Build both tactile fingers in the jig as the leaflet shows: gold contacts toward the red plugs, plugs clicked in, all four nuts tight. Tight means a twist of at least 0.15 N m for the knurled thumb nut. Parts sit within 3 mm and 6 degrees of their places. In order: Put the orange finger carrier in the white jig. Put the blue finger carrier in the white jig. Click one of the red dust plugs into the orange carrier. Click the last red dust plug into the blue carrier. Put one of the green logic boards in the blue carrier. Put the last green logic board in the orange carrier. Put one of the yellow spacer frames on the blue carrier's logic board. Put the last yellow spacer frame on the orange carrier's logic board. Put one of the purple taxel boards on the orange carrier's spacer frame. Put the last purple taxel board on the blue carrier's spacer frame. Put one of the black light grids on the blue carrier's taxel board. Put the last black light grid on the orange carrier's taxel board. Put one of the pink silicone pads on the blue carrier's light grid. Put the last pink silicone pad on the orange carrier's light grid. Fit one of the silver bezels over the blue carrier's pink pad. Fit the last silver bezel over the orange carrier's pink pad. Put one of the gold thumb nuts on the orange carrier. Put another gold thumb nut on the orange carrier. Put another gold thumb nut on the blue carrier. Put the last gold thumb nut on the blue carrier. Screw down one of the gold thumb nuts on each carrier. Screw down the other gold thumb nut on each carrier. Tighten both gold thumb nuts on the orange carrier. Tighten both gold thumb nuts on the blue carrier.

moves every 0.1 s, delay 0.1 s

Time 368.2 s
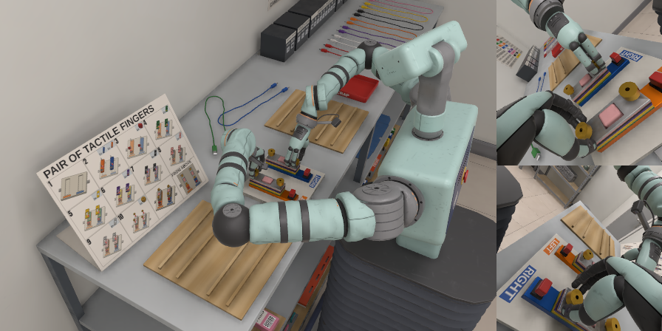C542 R538731510500600501454501411027t513520605i518559606m503560606e597681582 L506731498499600498479498402026t512480604i518442605m503441605e494679403

R501498500500445499500 L503498501501446500500
R501498499500446499500 L502497501501445501500
R500498499500449499500 L501497501501449501500
R500498499500468499500 L500497501501468502500
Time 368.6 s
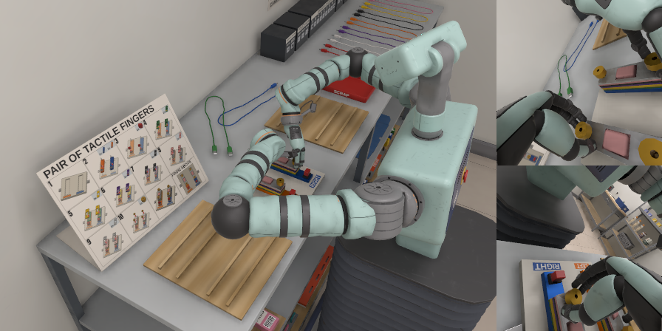C542 R538731510500600500533500406026t513520605i518559606m504559606e583684574 L507731498501600499557499418026t512480604i518441605m503441605e493676411

R501498499500489500500 L501498500501489502500
L502498500
hold
hold
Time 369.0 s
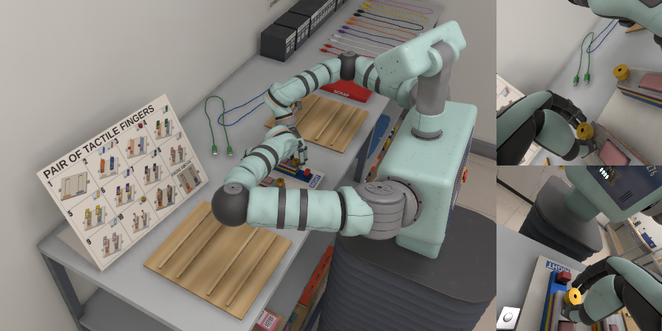C542 R538731510500600500550500414026t513520605i518559606m504559606e581684572 L507731498500600500571500429026t512480604i518441605m503441605e493675414

hold
hold
R501499500 L501500500
hold
R501499500
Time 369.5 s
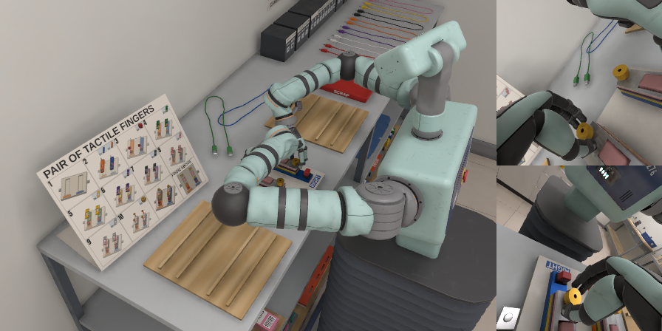C542 R538731510500600500550500414026t513520605i518559606m504559606e581684572 L507731498500600500571500429026t512480604i518441605m503441605e493676414

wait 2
Rt500506500i499493500m500494500 Lt500495500i499504500m500505500
R501499500500502500500 L501498500500502499500
R501499500500503500500m500494500 L501498500500503499500m500505500
R501499499500508500500t500502499i500497499m500499499 L501498499500507500500t500501500i500502500m500501500
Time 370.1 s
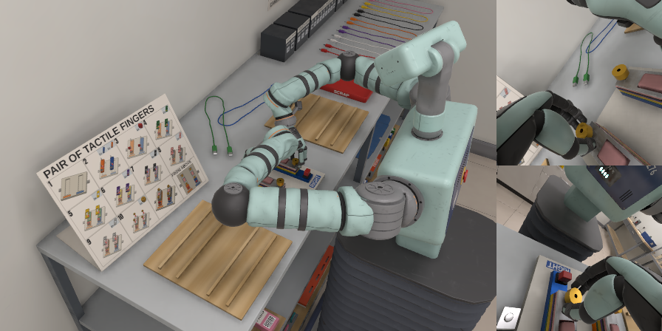C542 R538731511500600500549500413018t513524605i518555606m504555606e582684572 L507731498500600500569500428019t512477604i517445605m503445605e493676413

R502499499500526500500t501506498i500494498m500499499 L501499499500526500500t501497499m500501499
R502499499500544500500t501509497i500494497m500498498 L501499499499545500500t501492498i500504499m500502499
R502498499500552500500i500494498 L501499498500553500500t501491498i500505499
R502498499500554500500t502510498i500493498m500497499 L500498498501554500500t500492498i500506498m500503499
